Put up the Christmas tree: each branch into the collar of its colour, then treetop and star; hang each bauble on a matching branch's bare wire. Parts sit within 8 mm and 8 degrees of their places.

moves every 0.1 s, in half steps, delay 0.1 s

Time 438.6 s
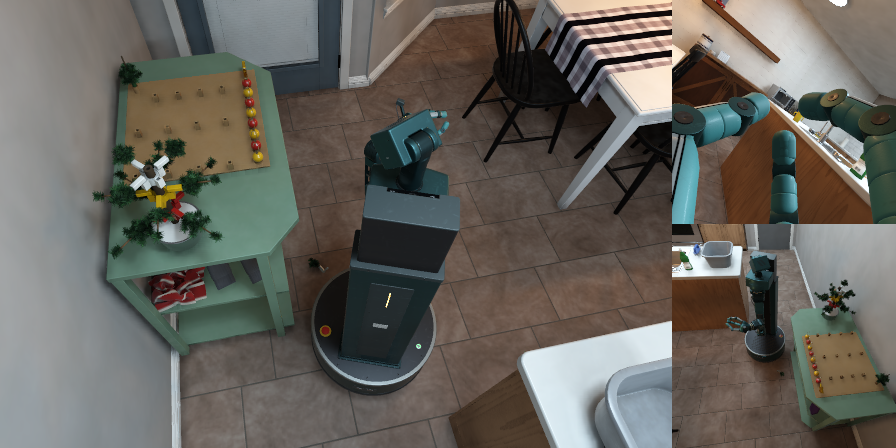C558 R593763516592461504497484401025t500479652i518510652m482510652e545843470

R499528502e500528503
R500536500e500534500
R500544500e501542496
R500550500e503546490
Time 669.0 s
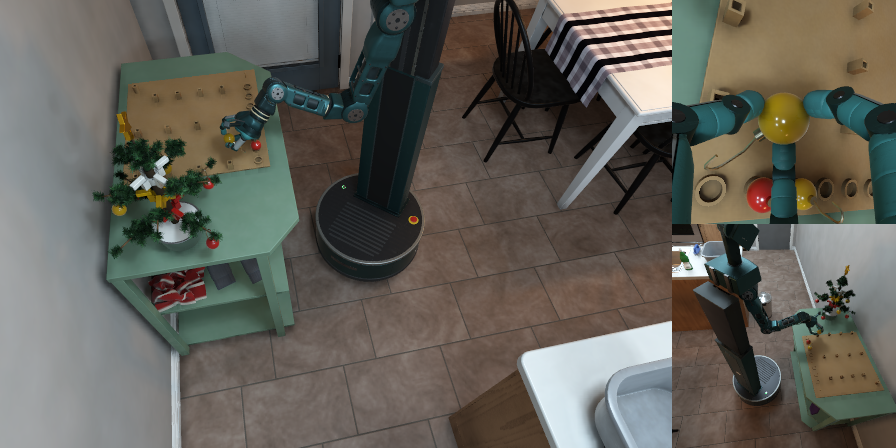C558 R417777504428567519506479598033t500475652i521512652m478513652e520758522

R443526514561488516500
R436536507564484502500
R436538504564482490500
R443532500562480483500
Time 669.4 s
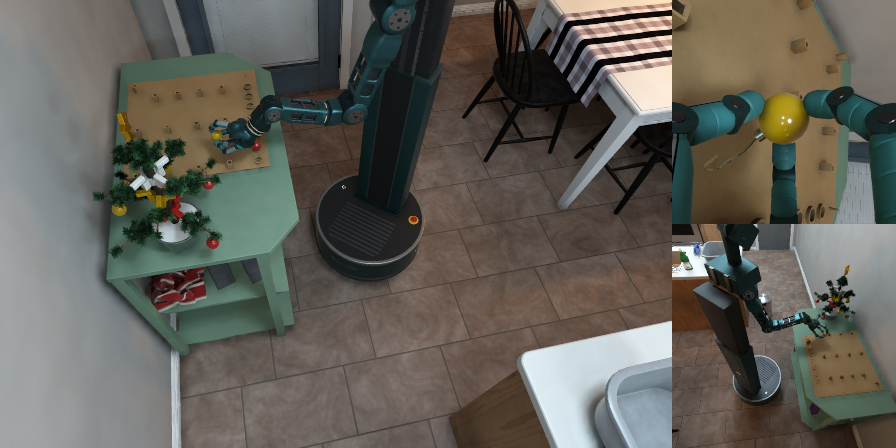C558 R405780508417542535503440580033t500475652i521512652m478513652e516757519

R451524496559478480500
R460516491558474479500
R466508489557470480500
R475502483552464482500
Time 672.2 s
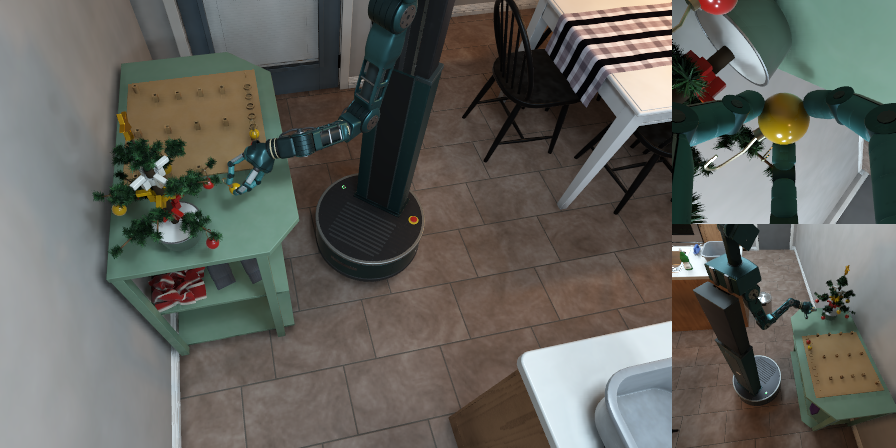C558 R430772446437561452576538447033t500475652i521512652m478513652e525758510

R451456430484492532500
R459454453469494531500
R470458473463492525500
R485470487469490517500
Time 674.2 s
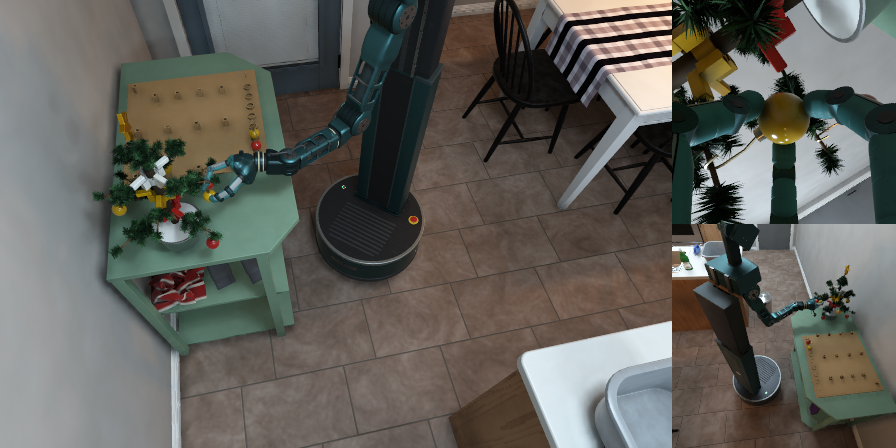C558 R416763435427524436566547442033t500475652i521512652m478513653e519755506

Rm511492495
Rt500507498i492495497m508494496
Rt500502499i497498499m503498499
Rt500499500i501500500m499500500
Rt500499500i501501500
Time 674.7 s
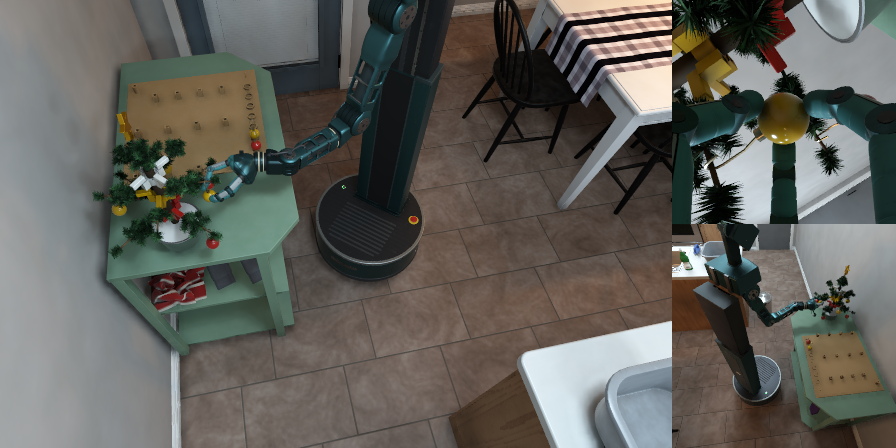C558 R416763435427524436566547442034t500475652i522512652m478513653e519755506

Rt500498500i502501500m499501500
Rt500498500i502501500m498501500
Rt500496500i503502500m496502500
hold
Ri502501500
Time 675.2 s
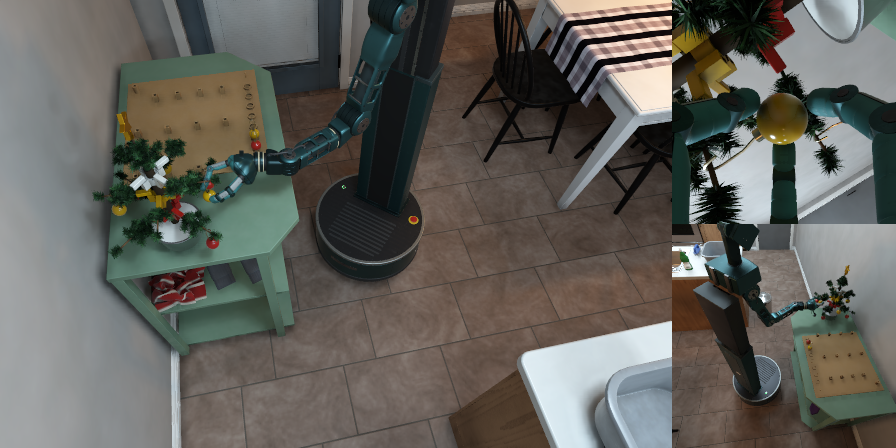C558 R416763435427525436566547442040t500471653i524514652m475514653e519755506

Ri502501500
R501498501
R508496506
R517494514
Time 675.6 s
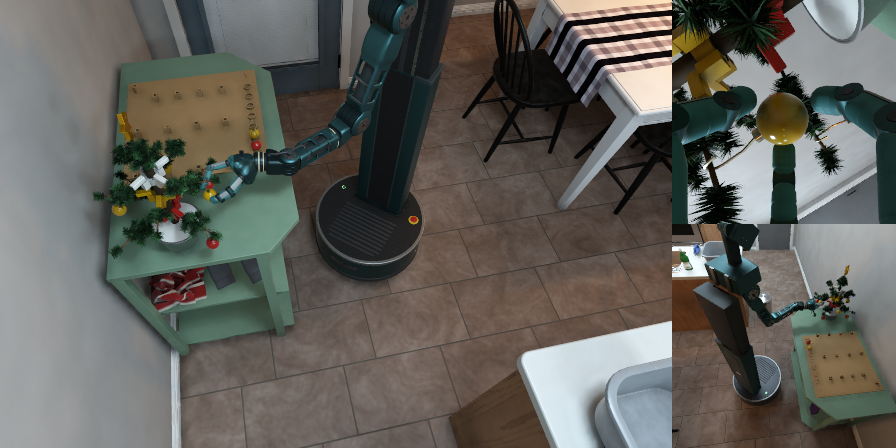C558 R416763436427524436566547442045t500469653i527515653m473516653e519755506

R524492521m500500499
R530490527
R528490526
R523492520
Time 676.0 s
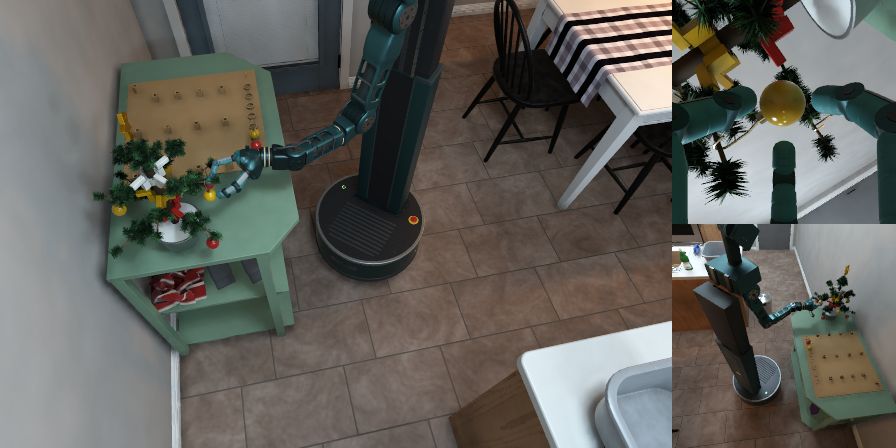C558 R421762440427525436566547442046t500469653i527516653m473516652e524757511

R513496510
hold
R500500500
hold
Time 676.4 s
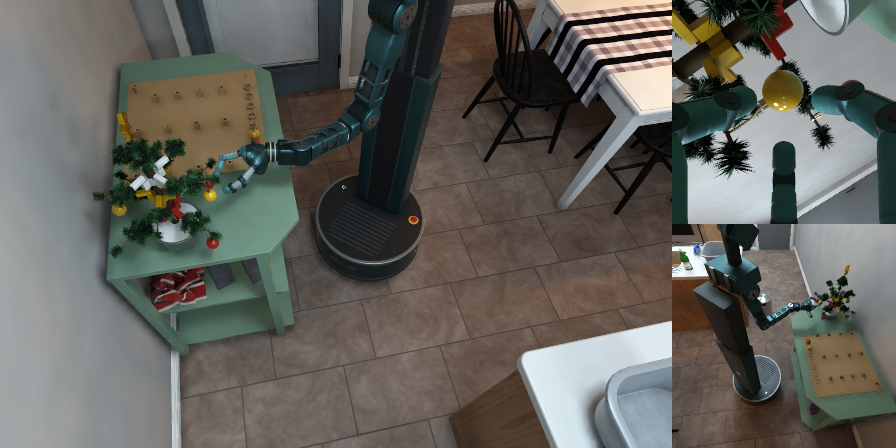C558 R424761442427525436566547442046t500469653i527516653m473516652e527758513

R500498503499502499500
R499496516489506494500
R496494530477510491500
R493492547462516487500
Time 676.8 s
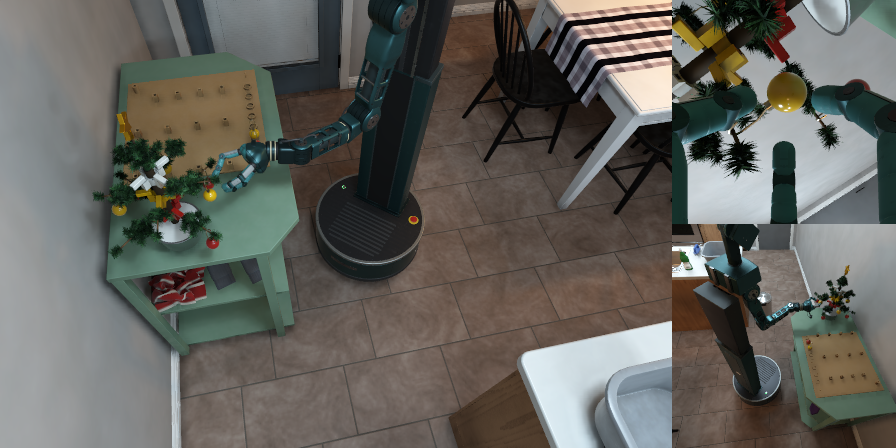C558 R424760445426523437566542437046t500469653i527516653m473516652e527759514

R491488559449520483500
R491490562444522480500
R490490558444522480500
R488494554442522481500
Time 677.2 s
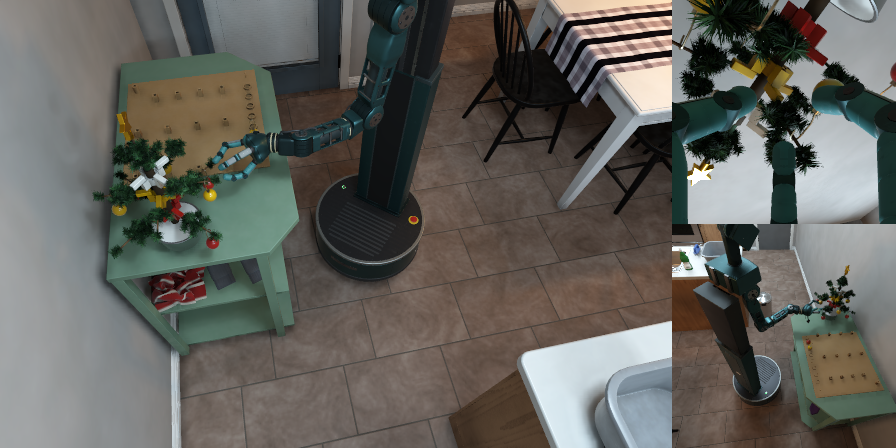C558 R422757457419510442558506419046t500469653i527516653m473516652e530759517

R487496549441520480500
R487498547441520480500
R488502545442522478500
R490504544444522480500
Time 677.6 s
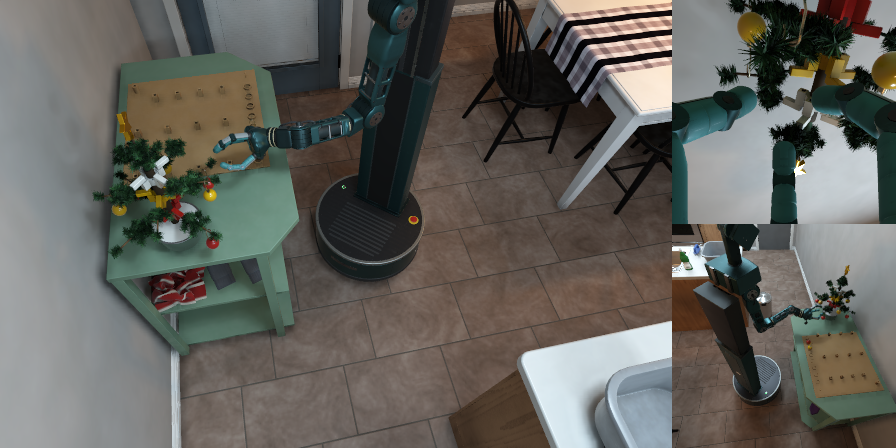C558 R419756469411499454542460419046t500469653i527516653m473516652e531760519

R488506542444522480500
R488510540444522480500
R488512540442524478500
R488514540445524479500
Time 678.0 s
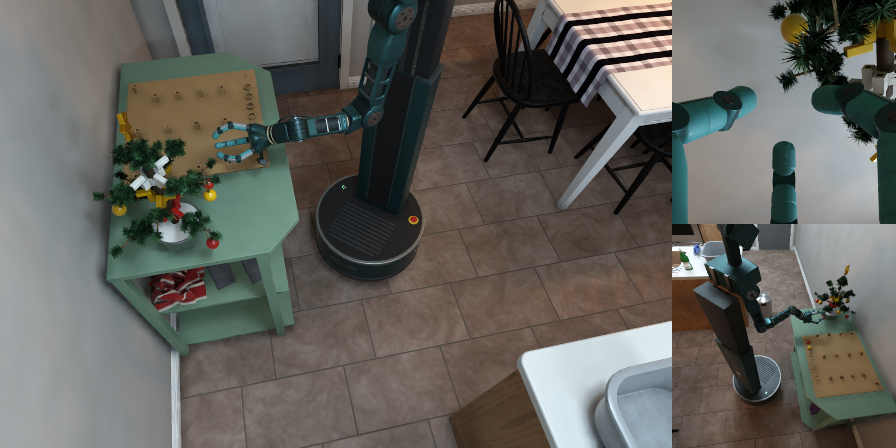C558 R417758478404497471521423439046t500469653i527516653m473516652e530760519

R488516540445526479500
R490518538445526479500
R490520538446528477500
R490520541448530476500
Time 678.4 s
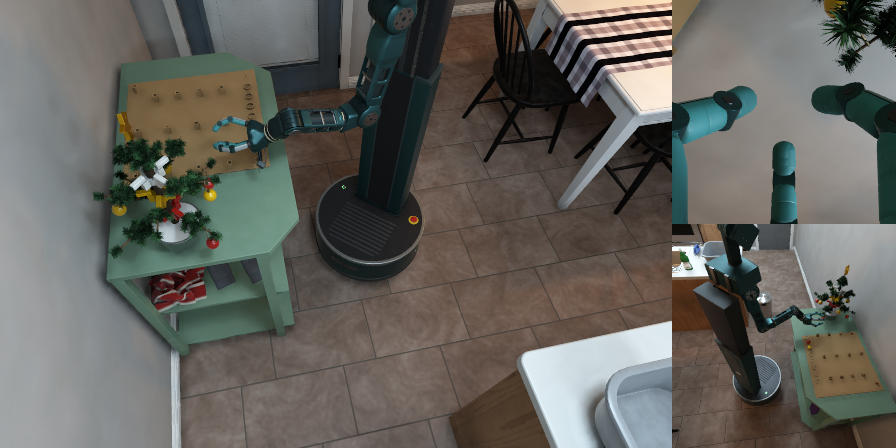C558 R414762488401505490498403475046t500469653i527516653m473516652e528759519

R490518541448532476500
R490520544451532476500
R491520545452534474500
R494520548453536473500
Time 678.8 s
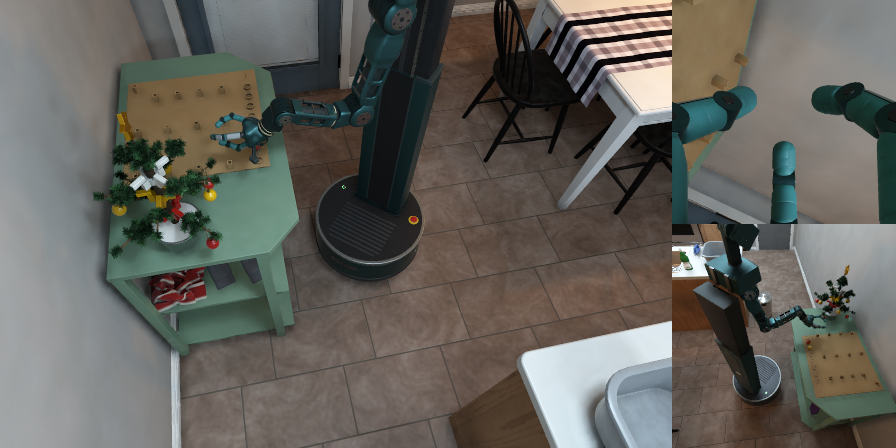C558 R412767498403523509479404517046t500469653i527516653m473516652e523758519

R494518548453536473500
R496518549455536471500
R497516551455538471500
R501516552456538470500
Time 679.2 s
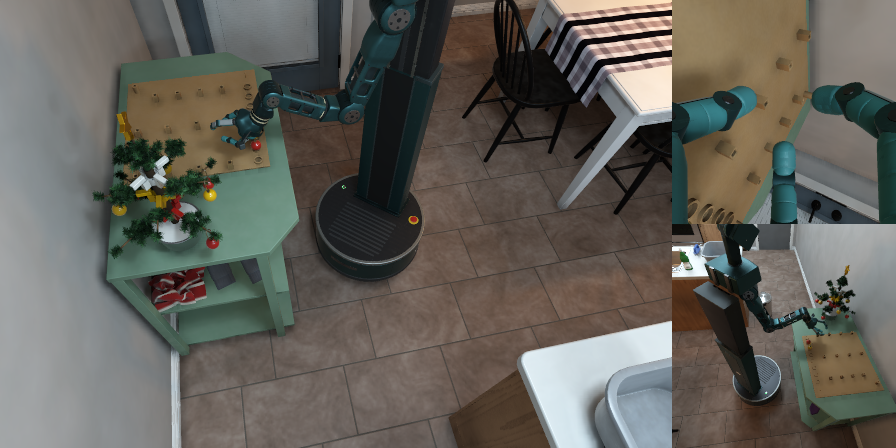C558 R411772509415549522470423556046t500469653i527516653m473516652e515756520

R504516552458538469500
R507516552459538467500
R508516551458538466500
R511514551458538466500
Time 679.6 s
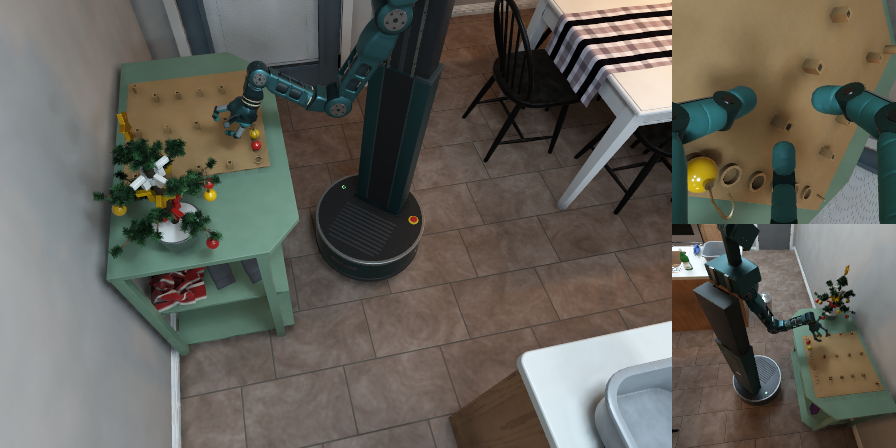C558 R413776520437574524476452585046t500469653i527516653m473516652e506753524

R515512550459538464500
R520512545461536466500
R524510541459536464500
R527510535459536464500
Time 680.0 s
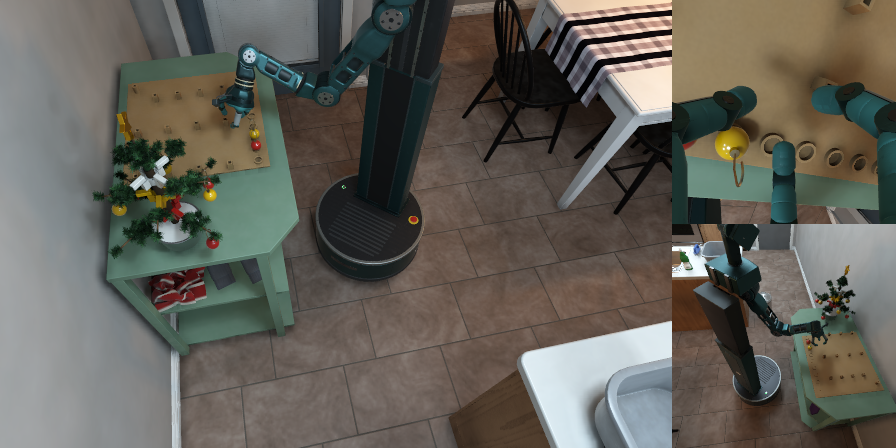C558 R418780530465593511494486599046t500469653i527516653m473516652e498749531

R530508533461536463500
R530506527461536463500
R528506523459536464500
R528506517461534466500
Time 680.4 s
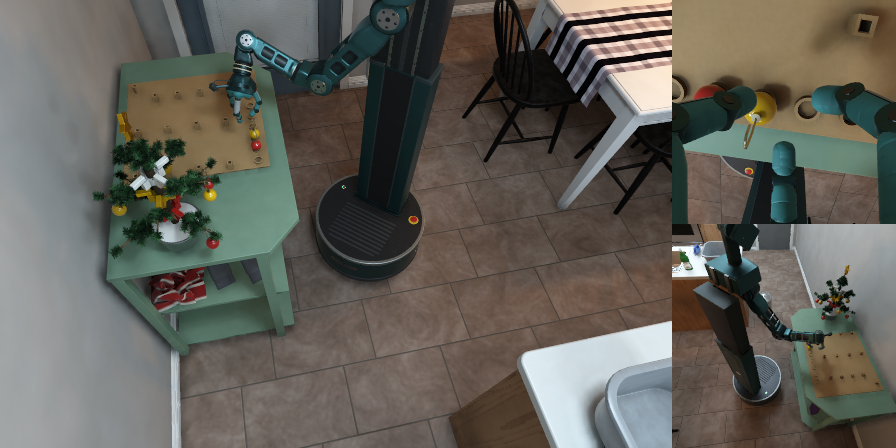C558 R425782536492599486522515596046t500469653i527516653m473516652e494745540

R525504511466532469500
R520502506476524476500
R513502501485516484500
R506502500492508494500
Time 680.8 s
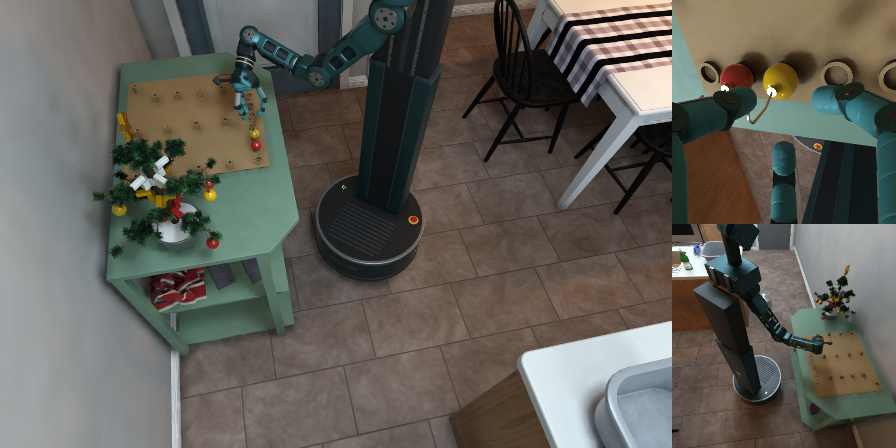C558 R430782538507593464546529584046t500469653i527516653m473516652e494743547

hold
R500500500500500500500
hold
R500502497
R500518492
R503536486
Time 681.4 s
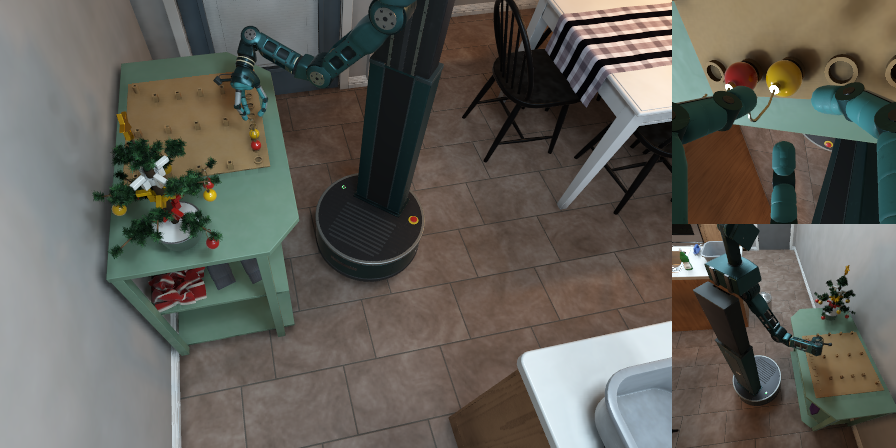C558 R430783537508592462548530582046t500469653i527516653m473516652e494743547

R504548479501500499500
R504552479
R503546480
R504536484
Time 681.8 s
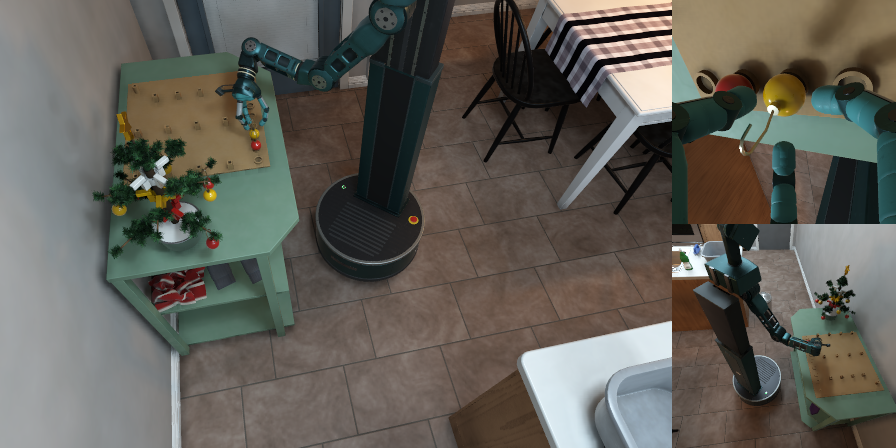C558 R431792534509592462548529583046t500469653i527516653m473516652e496745545

R503526489
R501518493
R500508497
hold
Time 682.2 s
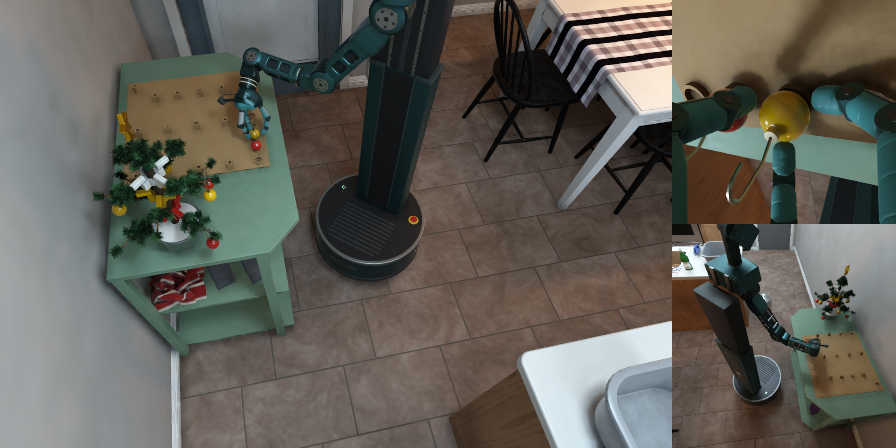C558 R432798531509592462548529583046t500469653i527516653m473516652e497746543

R500500500
Rt500503500i497499500m502499500
Rt500505500i496497500m504498500
Rt500505500
Rt500505500i495497500m504498500
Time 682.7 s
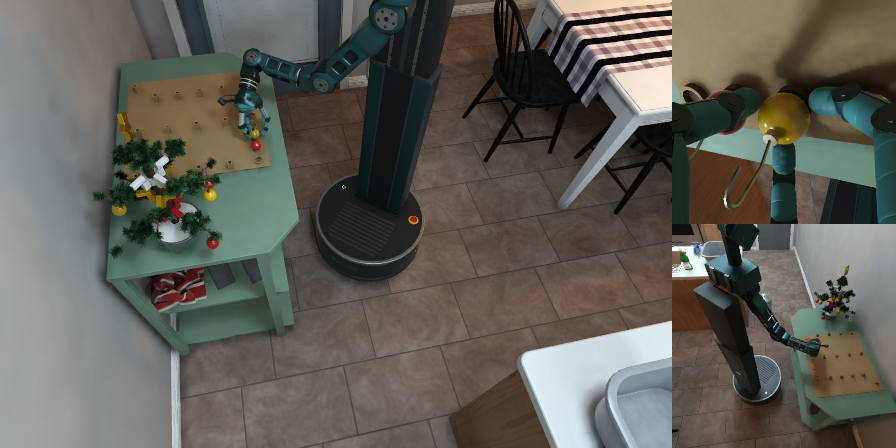C558 R432799531509592462548529583039t500473653i524514653m475514652e497746543

Rt500505500i495497500m504498500
Rt500500499i498499500m504498500
Rt500503498i496498498m503498499
Rt500507497i492495496m507496497
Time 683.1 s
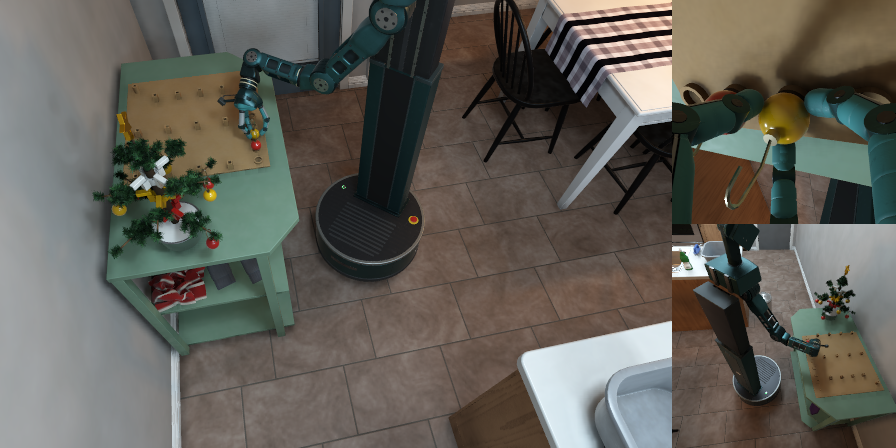C558 R432799531509592462548529583035t500474653i522513653m477513653e497746543

Rt500509497i490494495m509495496
Rt500507498i492495497m507496497
hold
R501498499507502501500
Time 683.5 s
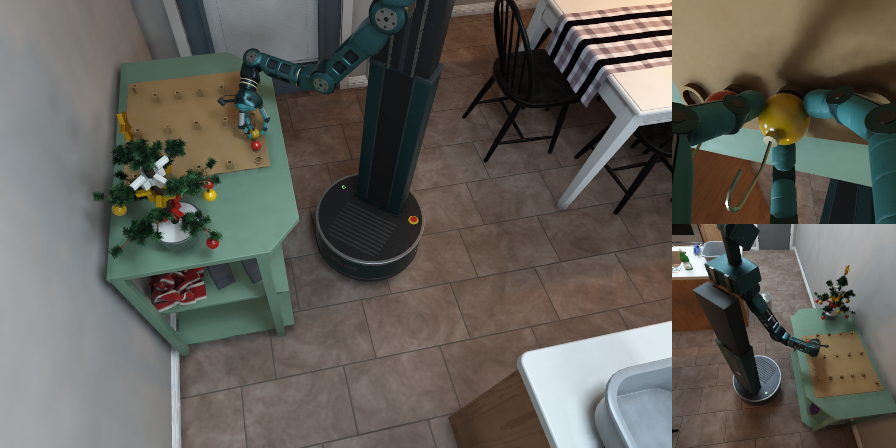C558 R432799531509592462548529583033t500475652i521512652m478513652e497746543

R500498497516506501500
R501498496523510503500
R503496494528514503500
R501496493531514503500
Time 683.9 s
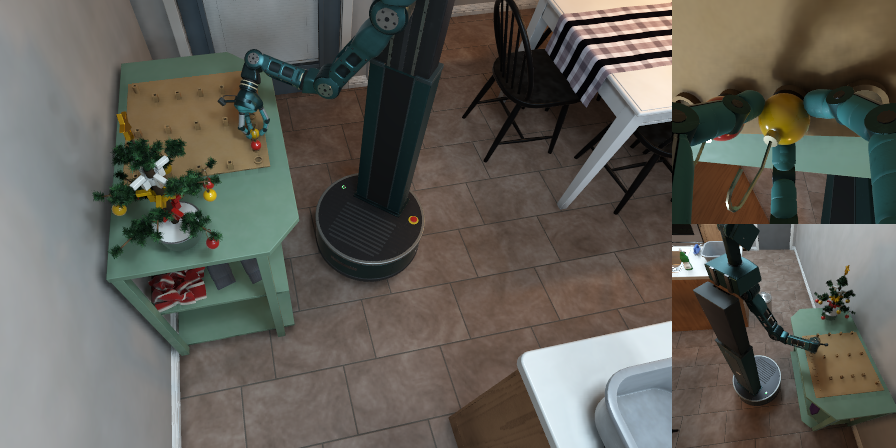C558 R432799531505596474552519583034t500475652i522512653m478513652e500749540

R500498494531514503500
R500500494533516504500
R501500493534516503500
R501500493534514503500
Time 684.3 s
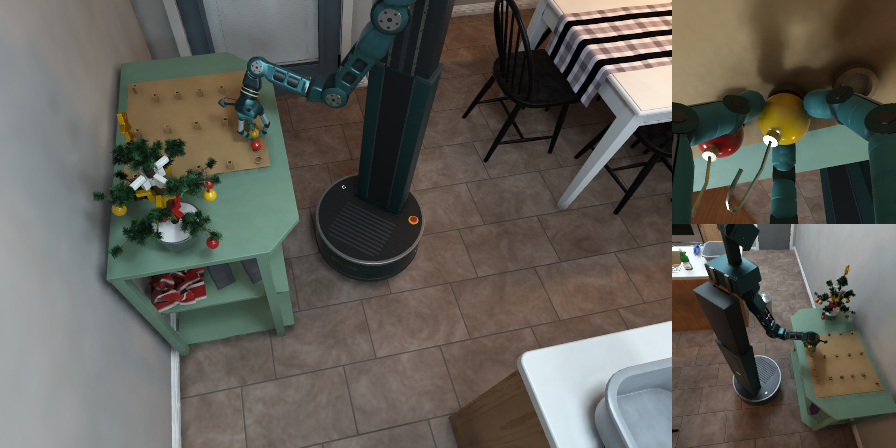C558 R432798530501600498562501579034t500475652i522512653m478513652e505752534

R500498494533514504500
R500500494533514504500
R500502494534514503500
R500502494534516503500
